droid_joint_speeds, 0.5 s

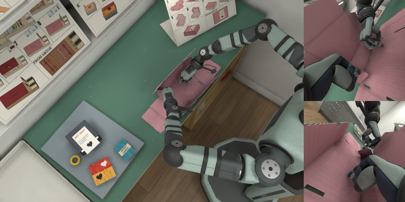R joints 90 24 44 72 -3 -24 -96, 558 -62 812, 6 18 -98, 25 95 19, 0, tips 17 37 67, 16 32 101, 5 36 63, -8 33 56. L joints 94 31 44 94 -9 19 -78, 578 61 855, 29 -22 -93, -71 61 -36, 0, tips 18 -37 68, 15 -39 104, 5 -36 62, -8 -34 55. Torso joints 749. Base. Camera 238 537 2119, 28 -29 -92, -78 -62 -4

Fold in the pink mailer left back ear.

[0.00, 0.00, 0.00, 0.00, 0.00, 0.00, 0.00, 1.00, 0.000, 0.000, 0.000, 0.000, 0.002, 0.001, 0.000, 0.000, 0.000, 0.000, 0.000, 0.000, -0.16, -0.27, -0.07, -0.19, -0.38, 0.41, -0.48, 1.00, 0.000, 0.000, 0.000, 0.001, -0.002, 0.000, 0.000, 0.000, 0.000, 0.000, 0.000, 0.000, 0.000, 0.000, 0.000, 0.000]
